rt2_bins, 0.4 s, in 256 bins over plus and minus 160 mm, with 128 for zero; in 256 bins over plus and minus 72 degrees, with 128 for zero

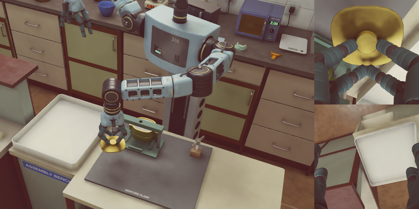R 366 -311 377, 0 0 -100, 0 100 0, 112, tips 19 -66 131, 19 66 131, -19 66 131, -19 -66 131. L 564 74 128, 1 0 -100, 75 -67 1, 20, tips 19 18 130, 19 -18 130, -19 -5 125, -19 5 125. Base. Camera 1216 701 1036, -64 -43 -63, -60 80 7

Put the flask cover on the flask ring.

0 128 128 128 128 128 128 0 128 128 128 128 128 128 128 128 128 128 128 128 53 127 160 128 129 109 243 128 128 128 128 128 128 128 128 128 128 128 128 128 128 128
